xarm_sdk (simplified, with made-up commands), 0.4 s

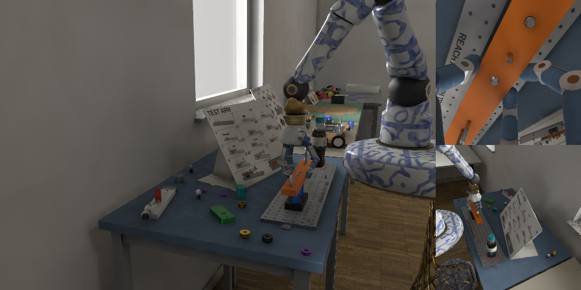R 358 180 100, -2 1 -100, 100 0 -2, 36, tips 0 -39 147, 18 11 144, -15 11 144. Base. Camera 154 1239 445, 38 -89 -24, -92 -39 -2
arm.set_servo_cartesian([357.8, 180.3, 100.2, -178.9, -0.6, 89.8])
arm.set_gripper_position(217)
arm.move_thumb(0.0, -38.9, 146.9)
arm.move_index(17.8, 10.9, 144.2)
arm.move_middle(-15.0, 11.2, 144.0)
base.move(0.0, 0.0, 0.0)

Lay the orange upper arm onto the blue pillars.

arm.set_servo_cartesian([357.9, 179.5, 90.3, -178.8, -0.6, 89.8])
arm.set_gripper_position(125)
arm.move_thumb(0.0, -14.9, 138.9)
arm.move_index(19.4, -1.9, 141.9)
arm.move_middle(-14.8, -4.2, 139.9)
base.move(-0.1, 0.0, 0.0)
